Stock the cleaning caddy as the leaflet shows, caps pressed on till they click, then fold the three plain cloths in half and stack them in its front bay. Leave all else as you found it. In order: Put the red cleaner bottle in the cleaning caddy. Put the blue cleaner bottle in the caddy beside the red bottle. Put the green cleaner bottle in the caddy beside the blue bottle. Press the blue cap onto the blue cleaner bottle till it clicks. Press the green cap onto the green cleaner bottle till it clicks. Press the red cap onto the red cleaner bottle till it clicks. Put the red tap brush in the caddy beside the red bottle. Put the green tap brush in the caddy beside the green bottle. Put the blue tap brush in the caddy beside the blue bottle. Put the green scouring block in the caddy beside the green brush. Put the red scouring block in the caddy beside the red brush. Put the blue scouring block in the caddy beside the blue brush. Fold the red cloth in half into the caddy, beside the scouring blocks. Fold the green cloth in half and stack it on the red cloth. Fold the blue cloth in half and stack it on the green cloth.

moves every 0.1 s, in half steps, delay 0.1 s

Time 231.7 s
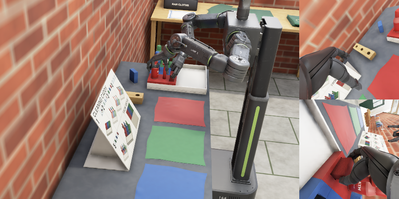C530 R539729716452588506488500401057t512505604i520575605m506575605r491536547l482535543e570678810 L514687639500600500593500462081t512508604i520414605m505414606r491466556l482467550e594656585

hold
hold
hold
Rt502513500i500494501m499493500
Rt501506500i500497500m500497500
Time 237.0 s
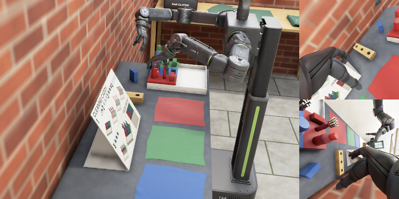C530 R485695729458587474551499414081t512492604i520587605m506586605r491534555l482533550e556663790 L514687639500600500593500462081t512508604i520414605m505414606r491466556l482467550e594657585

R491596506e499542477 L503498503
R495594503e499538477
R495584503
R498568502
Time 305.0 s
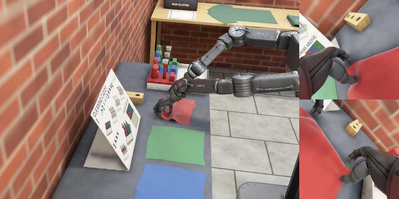C530 R545744678500600500401500512047t512510605i520569606m506568605r492534556l482533550e624664712 L524744632500600500599500488047t513490604i520431605m505431605r492466555l482467550e607677587

R517452495 L534448485500506498500
R534458495500504500500 L555460473500510498500
R549472492500506500500 L573478466500512498500
R561486492500508500500 L582492462500514498500
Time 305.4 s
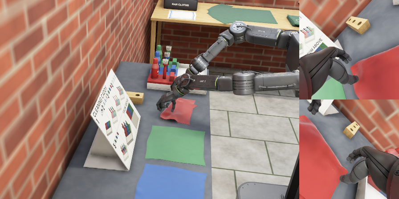C530 R548737678500600500401500513047t512510605i520569606m506568605r492534556l482533550e626660715 L528737629500600500599500485047t513490604i520431605m505431605r492466555l482467550e604669577

R565498491500508500500 L586500463500514498500
R565510491500508500500e514498521 L586504461500516498500e505482417
R561520492500508498500 L583510464500516498500
R546532495 L568524469500512498500
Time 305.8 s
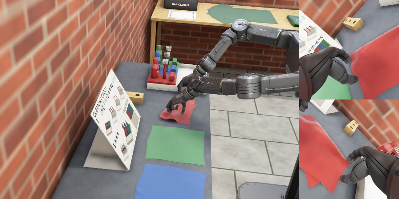C530 R557737676499600500402499518047t512510605i520569606m506568605r492534556l482533550e629658720 L541737624499600500597501477047t513490604i520431605m505431605r492466555l482467550e604665562

R531538496 L552540478500508498500
R516538499 L532544486
R508532500 L518538494
R504520501 L509524498
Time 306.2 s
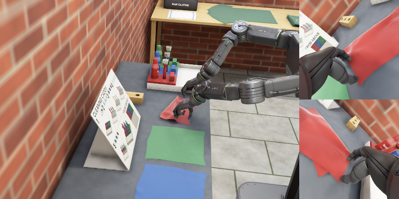C530 R562743676500600500402500520047t512510605i520569606m506568605r492534556l482533550e630661721 L548742621500600500596500473047t513490604i520431605m505431605r492466555l482467550e606666554

hold
L502504498
hold
hold
hold
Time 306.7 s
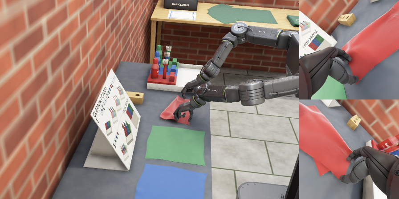C530 R562745676500600500402500519047t512510605i520569606m506568605r492534556l482533550e630662720 L549745620500600500596500473047t513490604i520431605m505431605r492466555l482467550e606668554

hold
R502498498
L502498500
L500498502
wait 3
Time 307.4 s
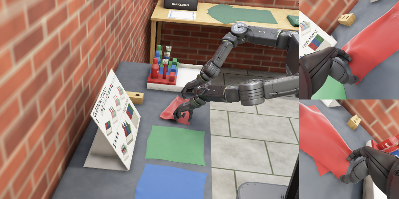C530 R562745676500600500402500519047t512510605i520569606m506568605r492534556l482533550e629662720 L549745621500600500596500473047t513490604i520431605m505431605r492466555l482467550e606668554

hold
R500502500 L500502500
R494506501 L498508500
R494510501 L498512502
R494510501 L498512500
R498510500 L500510500
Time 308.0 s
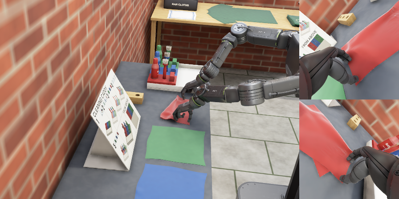C530 R562746676500600500402500519047t512510605i520569606m506568605r492534556l482533550e629663720 L548746621500600500596500473047t513490604i520431605m505431605r492466555l482467550e606669555

R502508500 L502508498
R502508498 L502506498
R502508498 L502508498m500501500
hold
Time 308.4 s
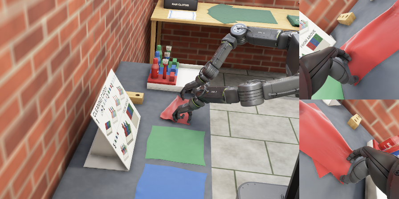C530 R561747676500600500402500519047t512510605i520569606m506569605r492534556l482533550e629664719 L548747621500600500596500472047t513490604i520431605m505431605r492466555l482467550e606670556

R502506500i501499500 L502506498i500501500
Lm501501500
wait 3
Rt500505500i500495500m500495500 Lt500495500i500505500m500505500
R502504498
